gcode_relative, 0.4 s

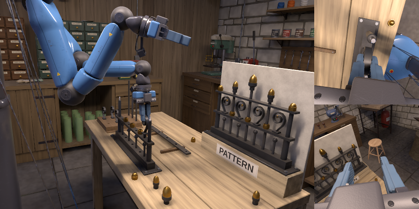R 491 -496 576, 79 -54 -29, -56 -83 0, 54. L 477 -226 231, 0 -17 -98, -100 -1 0, 14. Base. Camera 28 -1182 573, 45 85 -25, 89 -46 3

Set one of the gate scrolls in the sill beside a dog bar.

T2 G91 G1 X0.0 Y0.1 Z-9.5 A0.0 B0.0 C0.0 S0.0
